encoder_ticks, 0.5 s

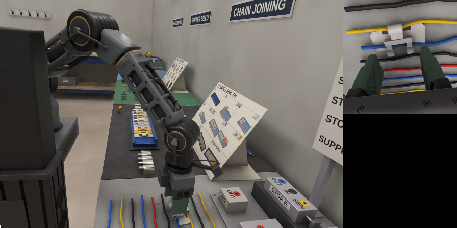R joints 125 52 83 0 45 -42, -245 -435 50, 0 0 -100, -99 -13 0, 56. Torso joints 581. Base. Camera -705 -313 456, 93 -18 -33, -17 -98 8
3471,2638,2994,2049,2562,1566,56,581,0,0,2048

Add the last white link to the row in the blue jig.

3459,2699,2947,2046,2545,1580,16,581,0,0,2048
